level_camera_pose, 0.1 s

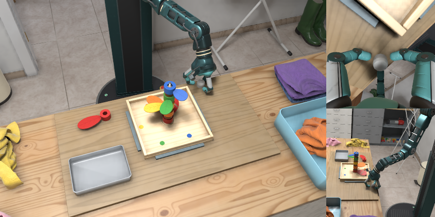R 183 949 879, 0 100 0, -41 0 91, 48, tips 0 -33 137, 28 16 137, -28 16 137. Camera 966, 2 78 62, 100 -3 0
R546737470500600500459500591048t500500500i500500500m500500500

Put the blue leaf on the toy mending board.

R546736470500600500459500591048
